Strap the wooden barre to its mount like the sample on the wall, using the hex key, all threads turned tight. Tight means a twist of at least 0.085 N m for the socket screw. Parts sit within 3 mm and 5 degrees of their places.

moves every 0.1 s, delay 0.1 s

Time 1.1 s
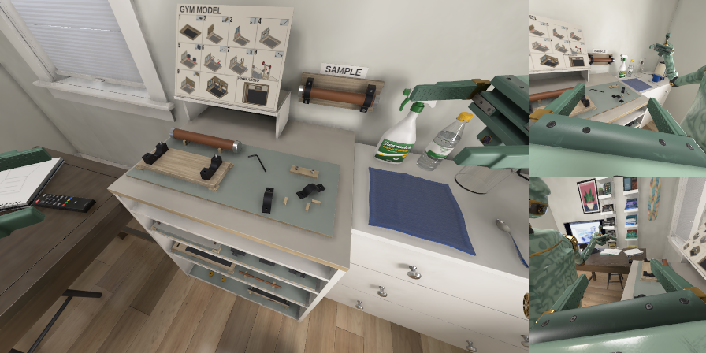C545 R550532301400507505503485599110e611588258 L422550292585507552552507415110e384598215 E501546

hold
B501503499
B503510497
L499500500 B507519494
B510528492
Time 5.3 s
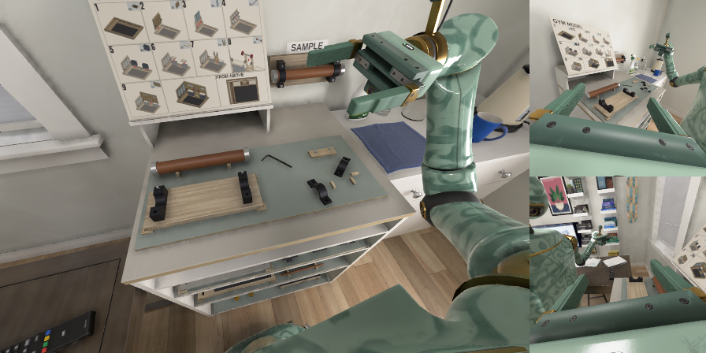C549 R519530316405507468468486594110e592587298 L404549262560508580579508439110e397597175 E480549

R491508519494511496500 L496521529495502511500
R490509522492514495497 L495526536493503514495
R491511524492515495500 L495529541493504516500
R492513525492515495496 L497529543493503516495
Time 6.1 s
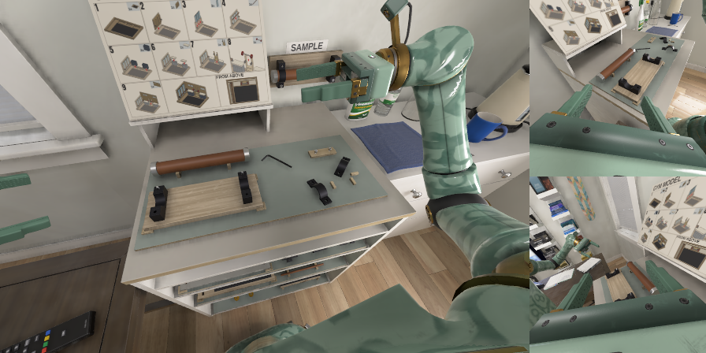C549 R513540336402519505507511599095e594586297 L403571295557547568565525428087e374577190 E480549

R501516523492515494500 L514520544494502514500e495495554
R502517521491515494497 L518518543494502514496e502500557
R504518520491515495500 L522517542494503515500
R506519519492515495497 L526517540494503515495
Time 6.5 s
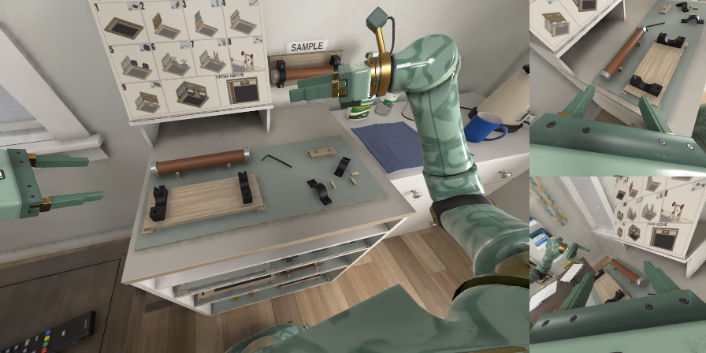C549 R513548346407529524531522592088e596586296 L410581314548564560555531423078e371573213 E480549

R507519518492515494500 L530515538494503514500
R508518517491515494496 L534513535495503514495
R509519516491515494500 L536512533494503515500
R511519514492515495497 L538512531494503515495
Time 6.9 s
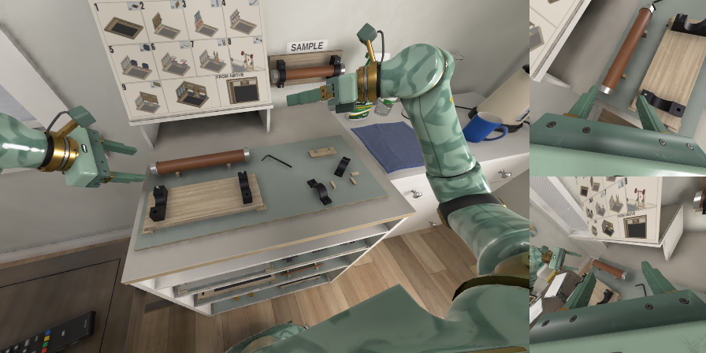C549 R516556354418540540553530579081e598585295 L423588330536578551544534417068e377571237 E480549

R513519512492515495500 L539511527494503516500
R513520511492515494497 L538509523493503516495
R514520510491515494500 L536506518493503515500
R515519508491515494496e503496501 L532505514494503514497e530472535
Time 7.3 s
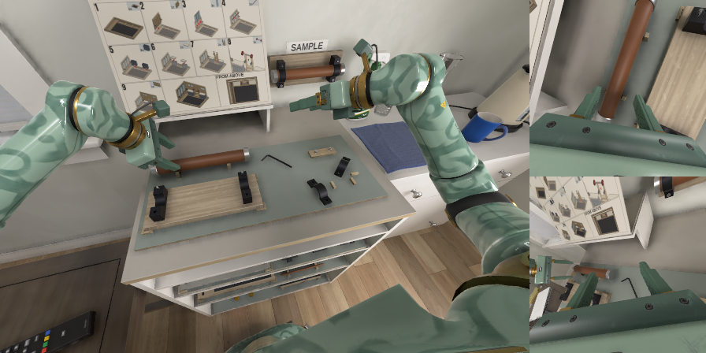C549 R521565360432552552572534560075e600583294 L439594342519589540531533411058e389564259 E480549

R516519506492515494500 L526503511496502512500e526474527
R516519504492515494497 L520501508497502509500e523479520
R516518502491515494500 L515500505497502506500
R517518500491515495496e512483502 L510500503498501504500
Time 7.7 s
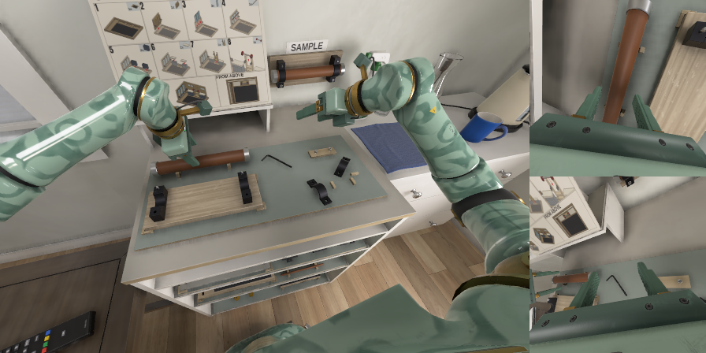C549 R527573363448563557585535540068e602581294 L449595346506594534523532408055e401553271 E480549

R518518499491515495500e517476501 L505500501
R518517497492515494497e515474502
R518516495492515494500e512475503
R518517493491515494496e508481503
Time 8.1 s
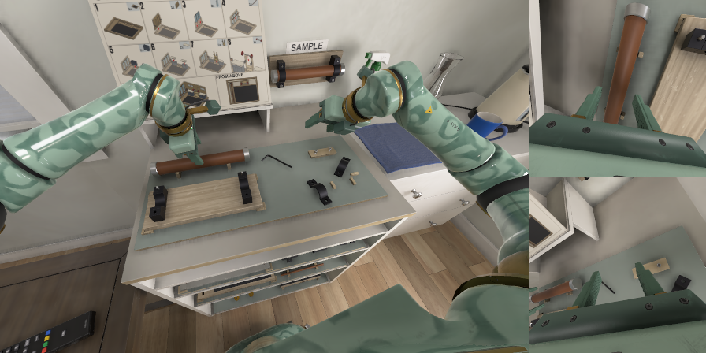C549 R536582363469575558595530511061e608572295 L452595347503595532521531407055e405551274 E480549

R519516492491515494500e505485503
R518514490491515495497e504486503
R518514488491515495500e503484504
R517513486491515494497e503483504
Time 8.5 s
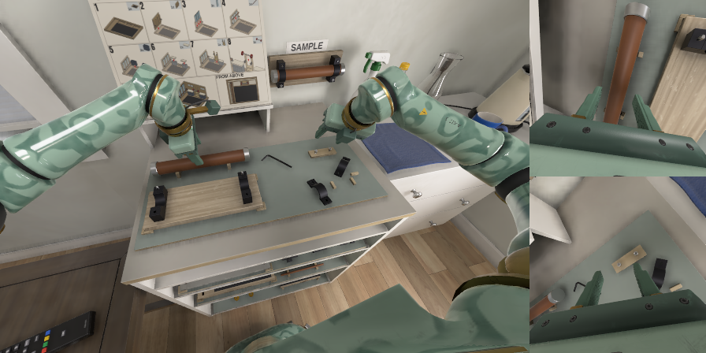C549 R544589359488585552596522485054e611564296 L452595347503595532521531407055e404551274 E480549

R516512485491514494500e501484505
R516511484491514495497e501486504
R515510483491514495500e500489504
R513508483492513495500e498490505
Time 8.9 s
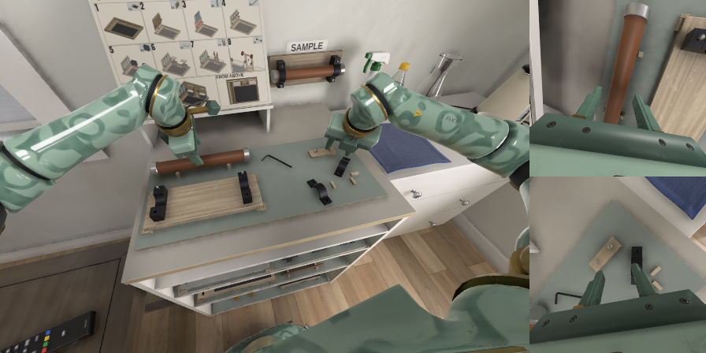C549 R551595353506591541592511462048e612558298 L452595347503595532521531407055e405551274 E480549

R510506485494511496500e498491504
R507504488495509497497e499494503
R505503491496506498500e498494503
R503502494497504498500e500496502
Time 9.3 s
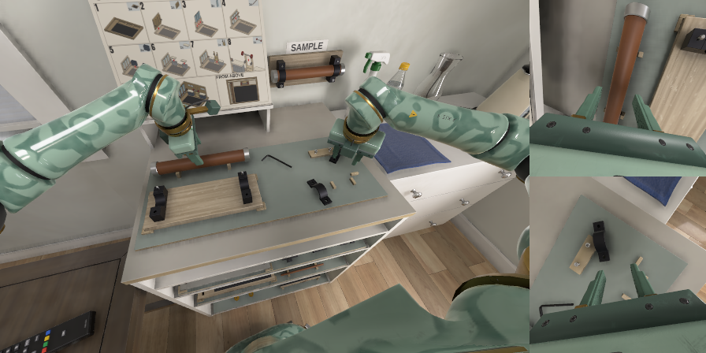C549 R555597347517594531585502447045e611554299 L452595347503595532521531407055e404551274 E480549

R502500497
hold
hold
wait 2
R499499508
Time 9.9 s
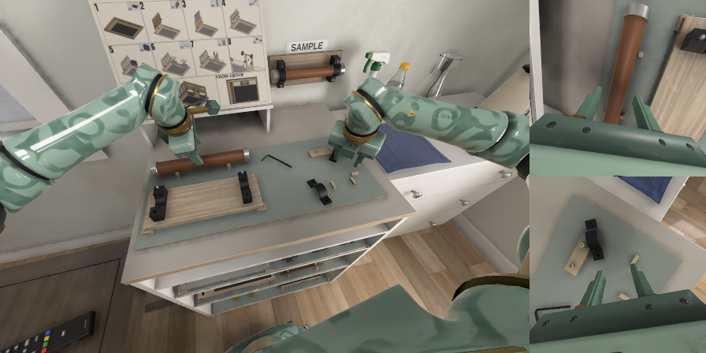C549 R556598346519594528584500445045e611553300 L452595347503595532521531407055e404551274 E480549

R499499517e494498507
R499499523e492496509
R499498526e490497510
R499497523e491497509
